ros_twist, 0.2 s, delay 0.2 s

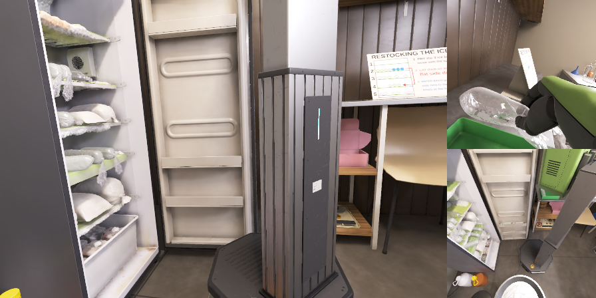R 284 -658 1031, 4 -46 -89, -75 -60 28, 4, tips 17 48 122, 21 67 124, 4 68 124, -12 73 121. Base. Camera -560 627 882, 79 -58 -19, -59 -80 -5

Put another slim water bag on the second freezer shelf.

twist: {linear: {x: -0.001, y: 0.004, z: 0.001}, angular: {x: -0.01, y: 0.02, z: -0.01}}
gripper: {position: 0.000}
thumb: {thumb_x: 0.000, thumb_y: 0.000, thumb_z: 0.000}
index: {index_x: 0.000, index_y: 0.000, index_z: 0.000}
middle: {middle_x: 0.000, middle_y: 0.000, middle_z: 0.000}
ring: {ring_x: 0.000, ring_y: 0.000, ring_z: 0.000}
cmd_vel: {linear: {x: 0.000, y: 0.000}, angular: {z: 0.00}}
